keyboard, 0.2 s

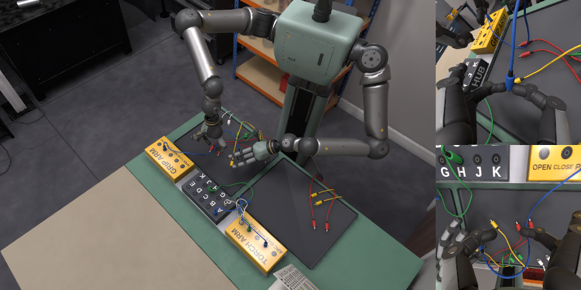R -35 1141 821, 2 99 -12, -75 9 66, 35, tips 0 -27 129, 23 103 129, 0 26 131, -23 103 129. L 76 1194 810, -84 53 9, 42 54 73, 6, tips 0 14 128, 23 -77 146, 0 -9 131, -23 -78 145. Base. Camera 1271, -1 81 59, 100 1 0

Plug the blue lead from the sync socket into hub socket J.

R> d33 f5 k6 q16 j2 x1 L> i1 q1 x6 thumb 0 5 4 index 0 3 1 middle 0 -7 8 ring 0 4 2
